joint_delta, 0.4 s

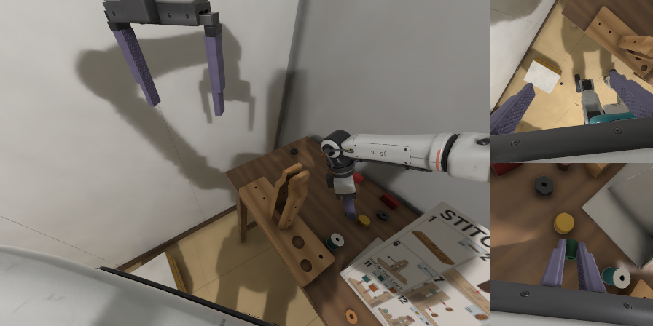R joints 92 15 -126 68 -81 90 -35, 481 -250 47, -24 -47 -85, -97 14 20, 19. L joints 148 38 -122 96 -47 95 -132, 407 209 407, 0 0 -100, 0 -100 0, 128. Torso joints 391. Base. Head 15 47. Camera 147 21 560, 66 18 -73, 26 -97 0

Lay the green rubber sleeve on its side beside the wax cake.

R433393456409425550642481 E500500
